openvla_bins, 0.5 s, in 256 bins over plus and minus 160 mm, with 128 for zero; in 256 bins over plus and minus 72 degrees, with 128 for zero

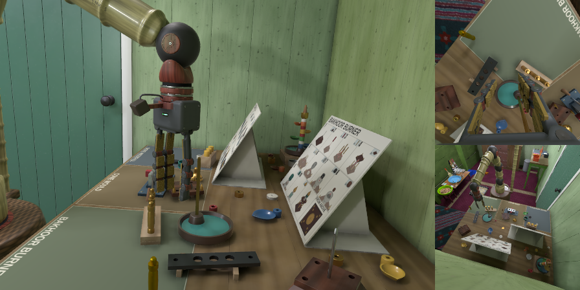R -90 84 622, -6 97 23, -72 -20 67, 54. Base. Camera 374, 6 -97 -22

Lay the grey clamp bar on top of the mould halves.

169 156 104 126 164 136 104 128 128 128
